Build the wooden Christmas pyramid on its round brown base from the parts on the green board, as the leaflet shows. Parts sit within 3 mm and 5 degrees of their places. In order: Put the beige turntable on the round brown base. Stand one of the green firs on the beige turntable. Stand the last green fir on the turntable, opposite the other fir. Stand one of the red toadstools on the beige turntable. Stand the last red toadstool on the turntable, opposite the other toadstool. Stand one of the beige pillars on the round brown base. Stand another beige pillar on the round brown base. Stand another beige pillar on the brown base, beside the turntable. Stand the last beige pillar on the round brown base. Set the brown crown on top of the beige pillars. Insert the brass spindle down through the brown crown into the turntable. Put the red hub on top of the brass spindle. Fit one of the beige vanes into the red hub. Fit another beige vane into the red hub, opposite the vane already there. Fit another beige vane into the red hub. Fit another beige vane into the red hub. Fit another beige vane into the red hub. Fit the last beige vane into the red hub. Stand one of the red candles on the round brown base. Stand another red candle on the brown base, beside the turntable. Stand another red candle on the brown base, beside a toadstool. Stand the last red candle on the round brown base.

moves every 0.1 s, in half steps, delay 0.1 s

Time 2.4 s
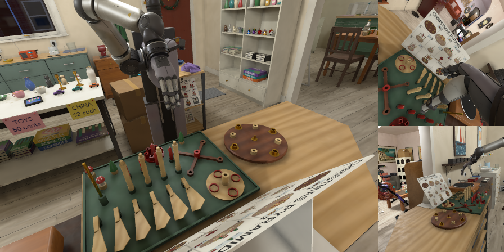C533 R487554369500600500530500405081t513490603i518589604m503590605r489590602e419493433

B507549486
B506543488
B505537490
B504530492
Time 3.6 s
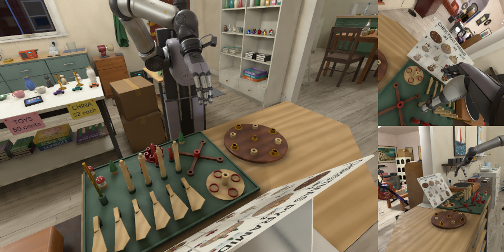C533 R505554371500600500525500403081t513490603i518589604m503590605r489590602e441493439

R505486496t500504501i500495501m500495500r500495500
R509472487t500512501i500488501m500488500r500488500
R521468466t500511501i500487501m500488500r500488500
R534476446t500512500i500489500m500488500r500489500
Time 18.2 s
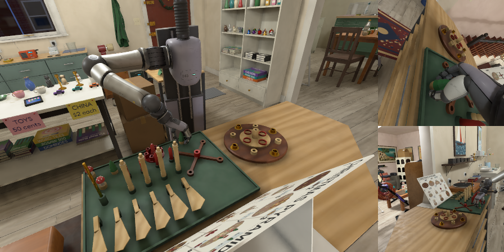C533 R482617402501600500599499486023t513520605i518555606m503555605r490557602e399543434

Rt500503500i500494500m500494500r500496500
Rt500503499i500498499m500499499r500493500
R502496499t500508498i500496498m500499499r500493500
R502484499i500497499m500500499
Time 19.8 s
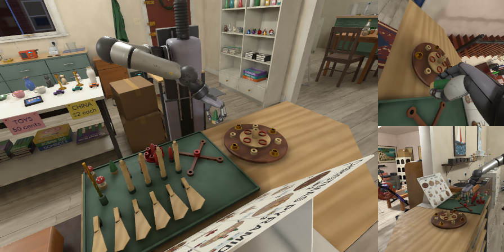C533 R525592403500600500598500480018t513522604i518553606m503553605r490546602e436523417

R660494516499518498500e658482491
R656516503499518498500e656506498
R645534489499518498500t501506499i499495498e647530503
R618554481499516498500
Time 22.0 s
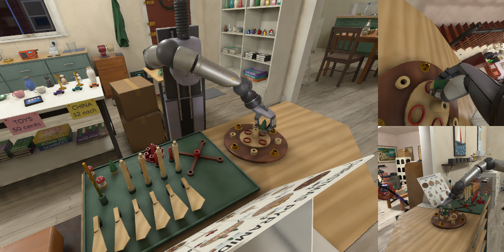C533 R567608402501600500592499462018t513522604i517552605m503553605r490546602e478532417

R501502504498500501500
R503504503496500501500
R503508503
R501510502
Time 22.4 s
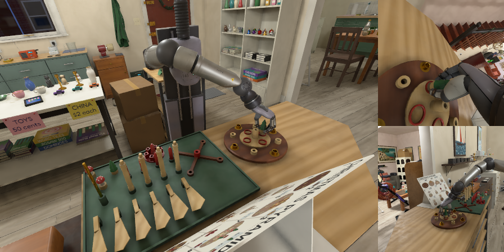C533 R568609402500600499593499462018t513522604i517552605m503553605r490546602e479532417

R501510502t499507499i500496499
R501510502
R501506502
R501506502
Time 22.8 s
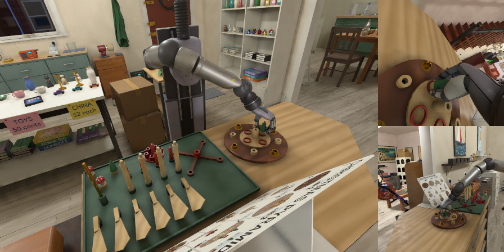C533 R568611402500600498592499462018t512522605i518553605m503553605r490546602e479533418

hold
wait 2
Rt500505499
Rt500502500i500499500m500499500
Rt500499500i500501500m500501500r500501500
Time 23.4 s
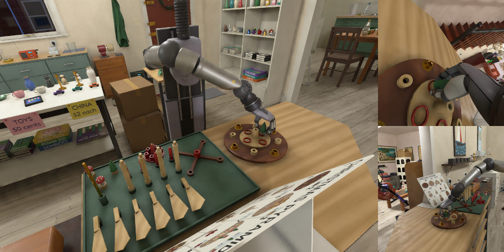C533 R568611402500600498592499462018t512522605i518553605m503553605r490546602e480533418

Rt500498500i500502500m500502500r500503500
Rt500497500i500504500m500504500r500504500
Rt500496500i500505500m500505500r500505500
Rt500490500i500512500m500513500r500516500
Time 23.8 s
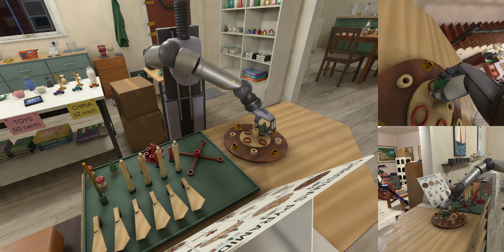C533 R568611402500600498592499462024t512519605i518556605m503556606r490549602e480533418

Rt500487500i500516500m500516500r500522500
hold
Rr500512500
Rr500505500
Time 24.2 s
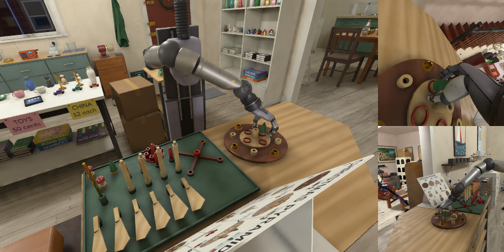C533 R568611402500600498592499462052t512507605i518571606m503571606r489570602e480533418

hold
R499496502e495504497
R499480502
R499462502
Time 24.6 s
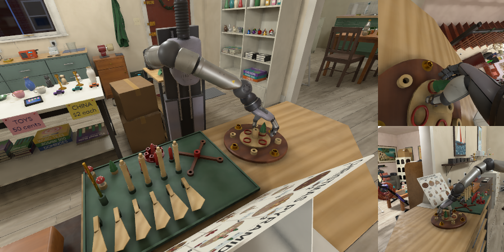C533 R568611402500600498592499462055t512505605i518572605m503573606r489573602e479534417

R501440502
R499430502
R492438500
R480454498
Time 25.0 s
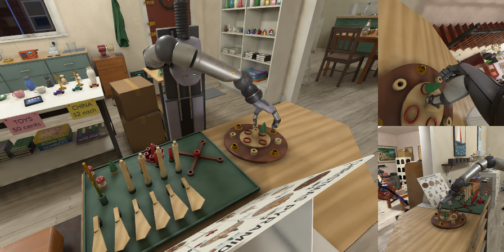C533 R567600402500600498592499462055t512505605i518572605m503573606r489573602e476528418

R457466488500502500500e453478491
R428468478500504500500e429474488
R396464469500504500500e398470487
R371460462500506500500e377468494
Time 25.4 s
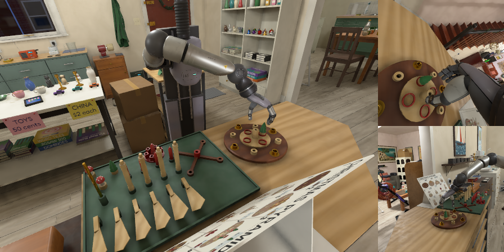C533 R557594398500600498592499460055t512505605i518572605m503573606r489573602e465523416

R356456458500506500500e360474501
R349456458501508502500e353482511
R345458459501508502500e352490522
R346462461502510501500e354506530
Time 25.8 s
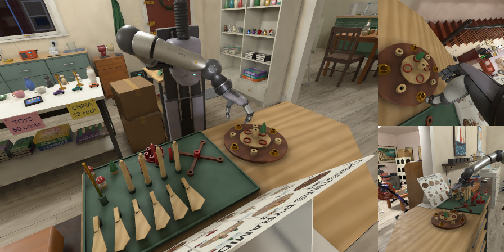C533 R531587391500600498590499456055t512505605i518572605m503573606r489573602e441519418

R344464462502510501500
R342468462502510501500
R340476463501510502500
R341486465501510502500e379546564
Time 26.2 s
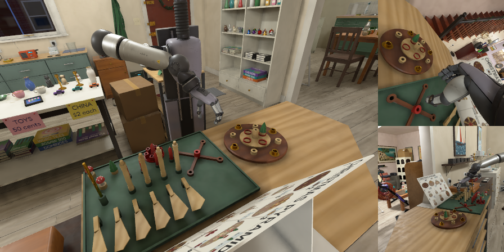C533 R503581384501600499587499451055t512505605i518572605m503573606r489573602e416522426

R341498465501510502500
R341510465502510501500
R341522465501510502500
R343534464501510502500
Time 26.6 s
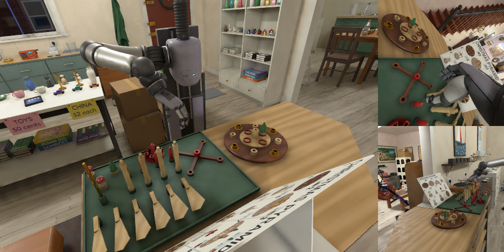C533 R475582378501600499584499446055t512505605i518572605m503573606r489573602e399532438

R347544463501510502500
R348550461502508501500
R352554459501508502500
R356556460501508502500
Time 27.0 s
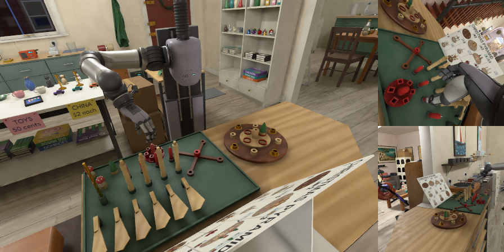C533 R448590371501600500581499442055t512505605i518572605m503573606r489573602e391542447

R369552462
R385548466500506500500
R413538474
R438530481
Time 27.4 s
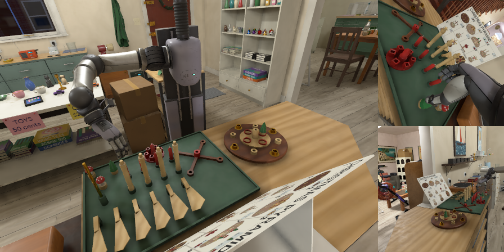C533 R427599365501600500579499439055t512505605i518572605m503573606r489573602e390545449

R463520488
R479514492
R491508497
hold
